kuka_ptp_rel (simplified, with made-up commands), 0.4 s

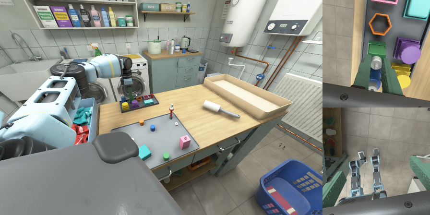R joints 143 42 -72 109 -58 115 -102, 388 -191 343, 0 0 -100, 0 -100 0, 110. L joints 133 73 -114 53 99 -85 -46, 467 697 79, 0 0 -100, -42 -91 0, 18. Torso joints 395. Base. Head 47 38. Camera 177 63 471, 53 58 -62, 73 -68 0

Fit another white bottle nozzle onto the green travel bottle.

L: PTP_REL {A1 0.07, A2 0.11, A3 -0.01, A4 0.24, A5 -0.05, A6 0.06, A7 0.12}
L: GRIP(41.1)
